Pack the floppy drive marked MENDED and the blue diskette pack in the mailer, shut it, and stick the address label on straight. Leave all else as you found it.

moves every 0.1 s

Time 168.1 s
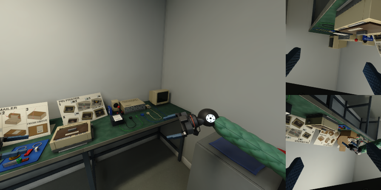C517 R531580367409539516498535406110e673611290 L344598357566532568431490571110e329638209 E491517

R501499499 L501498499
E509501
E533505
E567511
E601516
E627520
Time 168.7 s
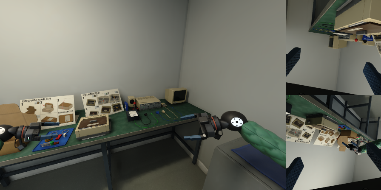C519 R560579357415539536478535409110e683610251 L376597388579532552448490585110e330637247 E503519

E637521
E631520
E609517
E575512
hold
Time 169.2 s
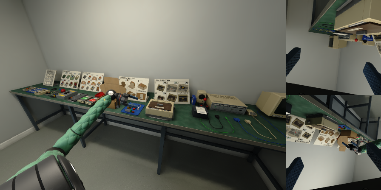C525 R626577297452539579428535439110e663607139 L495595430595532496507490599110e375635343 E539524

hold
hold
hold
hold
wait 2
R500496498 L500496499
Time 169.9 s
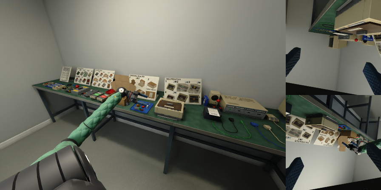C525 R630577289457539581425535444110e658607129 L508595430594532490514490599110e382634351 E543525

R500489498e501494504 L500489499e502490503
R500480498e501485504 L499480498e502481503
R500474498e501479504 L499473498e502475503
R499473498e502479505 L499472498e502475504
R499476499e501481505 L500475499e502477504
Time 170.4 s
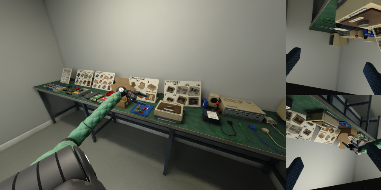C525 R630575289457539582425535444110e658608129 L507593430594532490514490599110e382635351 E543525

R500480499e500482504 L500479499e502479502
R500488499e498488502 L500488499e503485500
L500494498
R500499498 L500498498
hold
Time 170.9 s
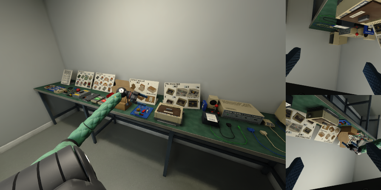C525 R630577289457539581425535444110e657607129 L507595430594532490514490599110e382635350 E543525

hold
hold
B501501501
B503506502
B505513505
B508520507
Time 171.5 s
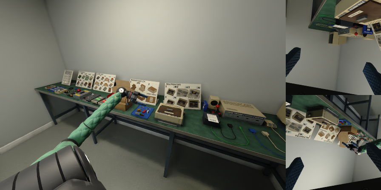C525 R630577289457539582425535444110e657607130 L507594430594533491514489599110e381635352 E543525

B511526510
B514533513
B516539515
B518545517
B520549519
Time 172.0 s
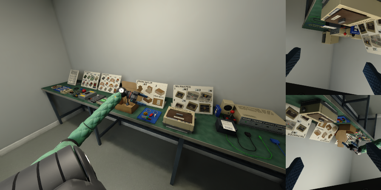C525 R630577289457539582425535444110e657607130 L507595430594532491513490599110e381634351 E543525

B522554521
B523558523
B524562524
B525561524
B526564525
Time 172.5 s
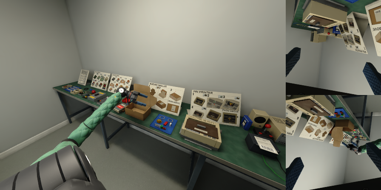C525 R630577289457539581425535444110e657607129 L507595430594532490513490599110e382634350 E543525

B526566526
B525564525
B526564525
B526564524
B524559523
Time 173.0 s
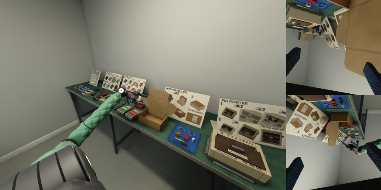C525 R630577289457539581425535444110e657607129 L507595430594532490514490599110e382634350 E543525

B522556522
B521553521
B520549519
B518543517
B515537514
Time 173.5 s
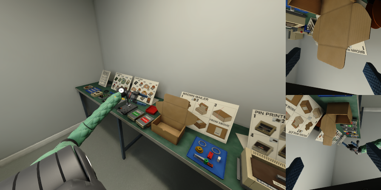C525 R630577288457539581425535444110e658607128 L508595429594532490514490599110e382634349 E543525

B513531512
B510525510
B507518507
B504511504
hold
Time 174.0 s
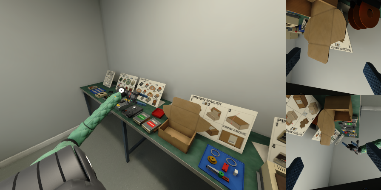C525 R630577288457539581425535444110e658607127 L508595429594532490514490599110e382634349 E543525

hold
hold
hold
hold
hold
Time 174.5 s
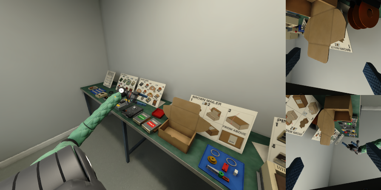C525 R630577289457539581425535444110e657607129 L507595430594532490514490599110e382634351 E543525

hold
hold
hold
E497501
E480507
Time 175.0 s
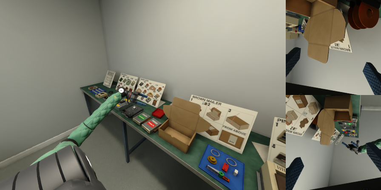C525 R630577289457539581425535444110e658607129 L507595430594532491513490599110e382634350 E543525

E450518
E414530
E387539
E376543
E383541
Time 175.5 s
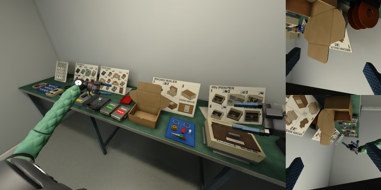C534 R593573338428539557454535418110e683604203 L424591417590532530472490596110e342631293 E519533

E406533
E442520
hold
hold
hold
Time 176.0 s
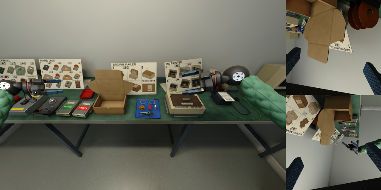C540 R553571364413539531483535408110e681601265 L367589384576532557443490581110e329629240 E500540

hold
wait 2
R512504508505499496470 L500499499499497493500
R524509519510499492500 L500499499498494485500
R534514527514498489500 L500500498497492477500
R537515530515498487500 L500500498496491472500
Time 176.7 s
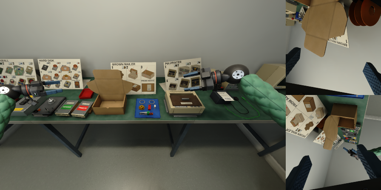C540 R560574371416543534489547412080e682600265 L366589383576520562436503577110e334636238 E500540

R537515530515498487500 L499501498495490469500
R534513527513497488500 L498500498494491468500
R531512524512497488500 L497499498494493468500
R529511523511498488500 L497500498494495468500
R530512525511497488500 L497500498494496469500
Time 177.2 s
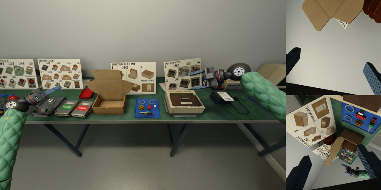C540 R577582386425552541506567426080e682599264 L364590383567485572441548565110e351654233 E500540

R533513527512496487500 L496501498493497468500
R534513527512496487500 L496502497493498467500
R531512524511496488500 L496502497494499468500
R529511523510496488500 L495502497496499468500
R528510523510497488500 L494502497497498467500e539524501
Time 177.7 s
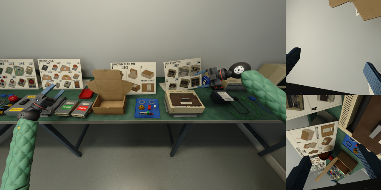C540 R594589400434559547527577442080e681599267 L362591382548459578478580556110e367665229 E500540

R530511525510496487500 L493503497497498467500e541523500
R533513527510495486500 L492504497497497467500
R532512526510495486500 L492505497496495469500
R530511524509495487500 L492507497495492469500
R529510523509495487500 L490510497492489470500
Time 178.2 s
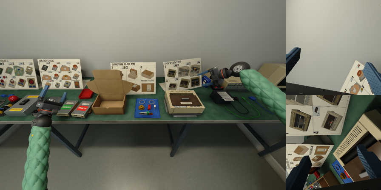C540 R610597414444565552550576459080e679600271 L358594381513447583523584550110e384674225 E500540

R528509523508495487500 L490512497489488474500
R529511524508495486500 L490511496489487482500
R532512527508494484500 L491512496489486489500
R532513527508494485500 L491513496487482493500
R530511525507494486500 L491515495486480493500
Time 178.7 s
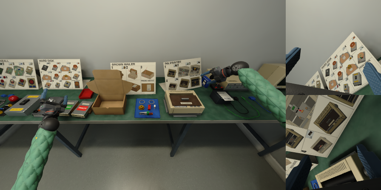C540 R627603428456570556572565476080e677600278 L354601380476465591537583542110e368664212 E500540

R529510523506495486500 L492514495487484491500
R529510523506495486500 L493513495488491487500
R531511525506494485500 L494515495487498482500
R533511526506493484500 L496518495484502478500
R531510525506493484500 L496519495483504475500
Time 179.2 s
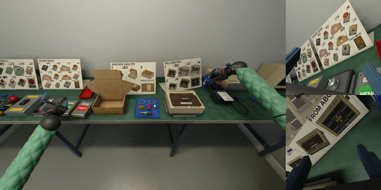C540 R643610441468573560588546491080e673600286 L351609378460497591553580526110e349650210 E500540

R530510524505494485500 L497518495482505472500e451451502
R529510523504494486500 L498517495483504472500e457454504
R530510524504494485500 L499515494484503474500
R534513527504493483500 L500513494486502478500
R538513530504492481500 L500511495487501481500
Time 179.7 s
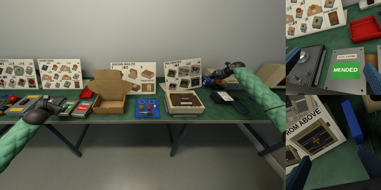C540 R660617454481576562598520506080e669599296 L351618375474539588586551502110e330629210 E500540

R534512527503493483500 L499512495486500480500
R527508521503495486500 L499515493483499477500
R515504511502497491500 L500515491481497476500
L500514491480497477500
R500497499 L500511492482497480500
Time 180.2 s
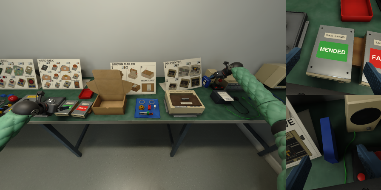C540 R672621463491577563599500515080e664597304 L351626372493570571599514496110e322618214 E500540

L500507493487497486500
L501503496493498493500
hold
hold
hold
hold
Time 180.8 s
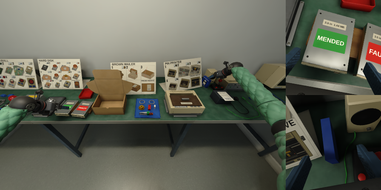C540 R672621464491577563599500515080e664597304 L351628371501579561600500497110e320614218 E500540

R500498498
R500497498 L499499498
R500497498
hold
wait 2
L497508505500501500500
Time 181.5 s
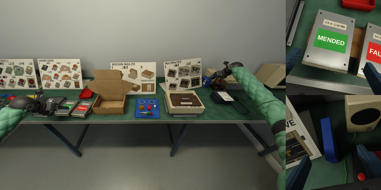C540 R672621463491577563599500515080e665597304 L351628371501579561600500497110e320615217 E500540

L494518512500502500500
L494523518500502499500
R499498499 L497521522500502499500
L499519523
L500516522
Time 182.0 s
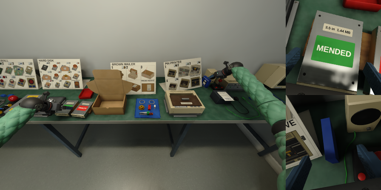C540 R672621463491577563599500515080e665597303 L349639380504579561600499494110e320615225 E500540

L501513519
L501510515
L501505507
L500500502
hold
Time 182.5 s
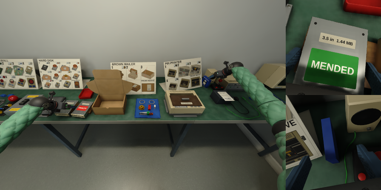C540 R672621463491577563599500515080e665597303 L349644387504579561600499494110e321617231 E500540

hold
L500499499500500500478
hold
hold
hold
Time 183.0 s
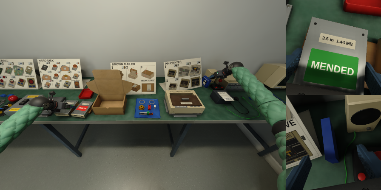C540 R672621463491577563599500515080e665597303 L349644387504579561600499494101e321617231 E500540

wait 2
L500496498
L501486498
L504474499500502501500
L516463502498508502500
L530456503496516502500
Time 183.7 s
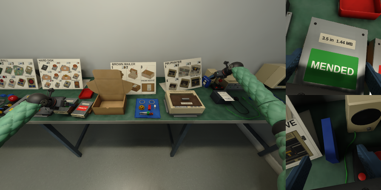C540 R672620463491577563599500515080e665597303 L352636388506580559599501490101e319612234 E500540

L540455502494521502500
L546458501494525502500
L549464498495527502500
L548471495496527502500
L543479494497525501500
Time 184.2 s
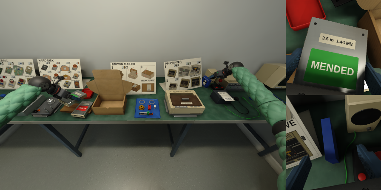C540 R672621463491577563599500515080e665597303 L375618388525586544586502449101e314600249 E500540

L538486494498522500500
L539491494499522499500
L542495494499524498500
L546499496499525498500
L550504498500526497500e526531539
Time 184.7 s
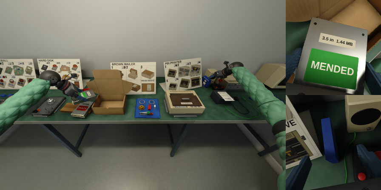C540 R672621463491577563599500515080e665597303 L397615386541587527557499418101e319606263 E500540

L552508503501527496500
L553511507502527494500
L554512512502525494500
L551513515503522494500
L541511515503518494500
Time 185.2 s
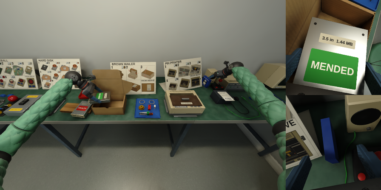C540 R672621463491577563599500515080e665597302 L425621390557582507514498401101e336621283 E500540

L529508511502513495500
L515504505501507497500
hold
hold
L498497499
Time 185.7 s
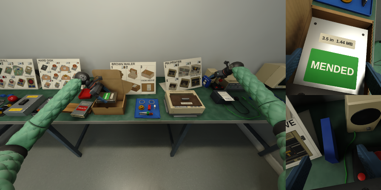C541 R671621462491577563599500515080e665597302 L433624393561579500501500400101e342625289 E500540

L499500500500500500500
L499511501500501500500
L499524500
L499534499500501500500
L498537499
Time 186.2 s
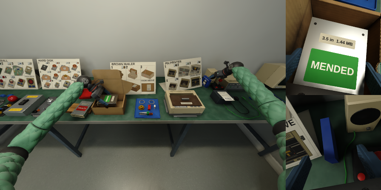C541 R671621462491577563599500515080e665597302 L433634394561579500500500400101e343628287 E500540

L498534499
L498528499
L499520499
L499513499
L499505499
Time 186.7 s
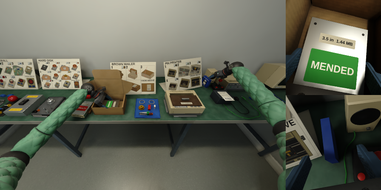C540 R671621462491577563599500515080e665597302 L433648394561579499499500400101e344632283 E500540

hold
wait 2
L498498499
hold
L497498499
hold
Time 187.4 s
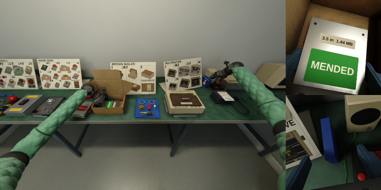C540 R671621462491577563599500515080e665597302 L432649394561579499500500400101e344632283 E500540

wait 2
L499499499
R499499499 L499501499500500500510
R495506500500501500500 L499501499500500500505
R491515502500503500500 L499499499
R490522507 L499489499
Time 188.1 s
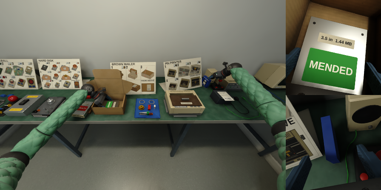C540 R670624463492577564599500513080e664599303 L432649394561579499500500400106e344632283 E500540

R492523512e483507518 L499477499
R494521514500501500500 L499464499
R497516514 L499455499
R497514512 L497454496500501497500
R498510509501500500500 L494457493499502494500
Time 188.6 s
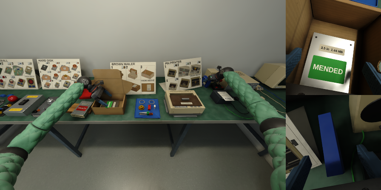C541 R668636470493577563599500511080e657602309 L432631394562579499499500400106e342627287 E500540

R498504505 L489463488499505489500
R499500501 L484463486499506484504e500504495
L479460487498508479500
L476454490498509477500
L478458496498508480500
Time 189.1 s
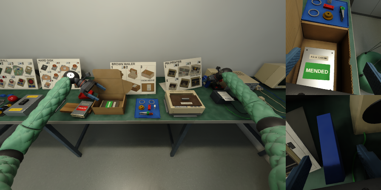C540 R668637472493576564599500511080e656602311 L424610389581557489487499401110e340627284 E500540

L485469501499505485500
L493483503499503491500
hold
hold
L499498498
